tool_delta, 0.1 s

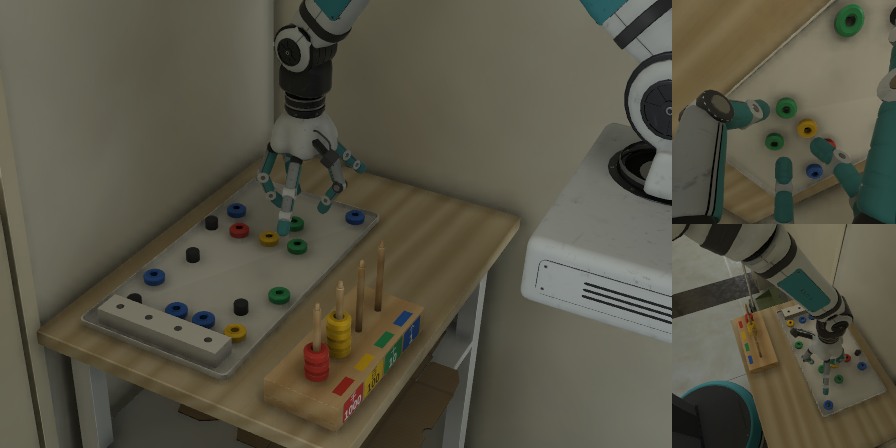R -25 806 1350, 0 100 -1, -86 0 51, 53, tips 0 -34 147, 113 -36 129, 21 28 146, -20 28 146, -112 -36 130. Base. Camera 915, 2 53 85, 100 -3 0

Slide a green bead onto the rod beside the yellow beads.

R466530527499499500501t500500500i499500501m500500500r500500500l499499499 B500500500
